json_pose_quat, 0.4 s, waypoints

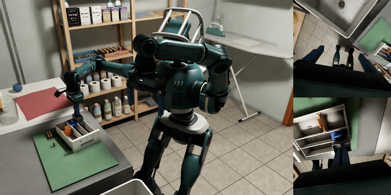R 347 -436 109, 0 0 -100, -24 -97 0, 3. L 494 139 406, 0 0 -100, 0 -100 0, 110. Base. Camera 1072 559 824, -72 -51 -47, -58 81 -1
{"right": {"position": [0.347, -0.436, 0.109], "rotation": [0.001, 0.993, -0.121, 0.001], "gripper": 0.003}, "left": {"position": [0.494, 0.139, 0.406], "rotation": [0.000, 1.000, 0.000, 0.001], "gripper": 0.110}, "base": [0.000, 0.000, 0.000]}

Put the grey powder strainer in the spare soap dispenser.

{"right": {"position": [0.347, -0.436, 0.104], "gripper": 0.000}}
